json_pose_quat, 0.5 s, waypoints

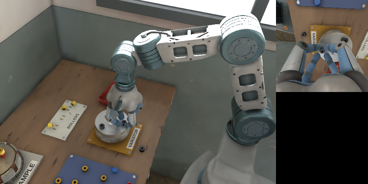R 429 -25 95, 0 0 -100, 87 -49 0, 23, tips 0 -21 157, 21 0 157, 0 21 157, -21 0 157. Camera 130 449 764, 34 -64 -69, -86 -52 5
{"arm": {"position": [0.429, -0.025, 0.095], "rotation": [0.000, 0.864, 0.504, -0.001], "gripper": 0.023, "thumb": [0.000, -0.021, 0.157], "index": [0.021, 0.000, 0.157], "middle": [0.000, 0.021, 0.157], "ring": [-0.021, 0.000, 0.157]}}

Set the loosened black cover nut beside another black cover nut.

{"arm": {"position": [0.430, -0.026, 0.094], "rotation": [0.000, 1.000, -0.030, 0.000], "thumb": [0.000, -0.020, 0.157], "middle": [0.000, 0.021, 0.158], "ring": [-0.020, 0.000, 0.157]}}
